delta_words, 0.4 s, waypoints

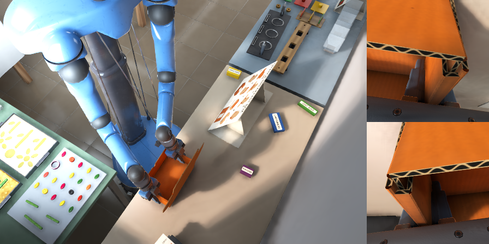R -154 1475 399, 36 89 -26, 49 5 87, 15. L -36 1477 605, 39 90 -20, 50 -2 86, 14. Base. Camera 1507, -2 87 49, 100 2 0

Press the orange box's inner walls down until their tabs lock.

R left 1 down 27 near 1 tipnear 1 tipleft 1 close 15 L right 1 down 26 away 3 tipaway 3 tipright 2 close 14 B500500500
